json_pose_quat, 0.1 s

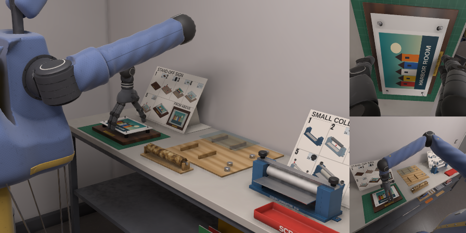R 658 174 61, 1 3 -100, -100 6 -1, 152, tips 0 -96 174, 15 94 176, -15 94 176. Camera -678 -1639 766, 64 71 -29, 74 -67 1
{"arm": {"position": [0.658, 0.174, 0.061], "rotation": [0.012, -0.686, 0.727, 0.006], "gripper": 0.152, "thumb": [0.000, -0.096, 0.174], "index": [0.015, 0.094, 0.176], "middle": [-0.015, 0.094, 0.176]}}

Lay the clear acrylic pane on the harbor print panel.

{"arm": {"position": [0.668, 0.155, 0.088], "index": [0.015, 0.095, 0.175], "middle": [-0.015, 0.095, 0.175]}}
